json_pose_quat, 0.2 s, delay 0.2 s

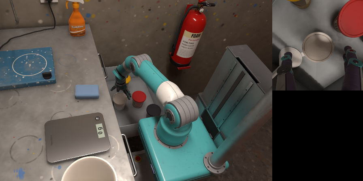R 130 -481 142, -12 -14 -98, -77 64 0, 106, tips 0 -64 122, 10 63 123, -10 63 123. Camera 454 404 1288, -28 -59 -76, -95 29 13
{"arm": {"position": [0.130, -0.481, 0.142], "rotation": [0.083, 0.422, -0.902, 0.039], "gripper": 0.106, "thumb": [0.000, -0.064, 0.122], "index": [0.010, 0.063, 0.123], "middle": [-0.010, 0.063, 0.123]}}

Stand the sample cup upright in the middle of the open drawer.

{"arm": {"position": [0.130, -0.481, 0.206], "rotation": [0.083, 0.422, -0.902, 0.036], "thumb": [0.000, -0.065, 0.122]}}
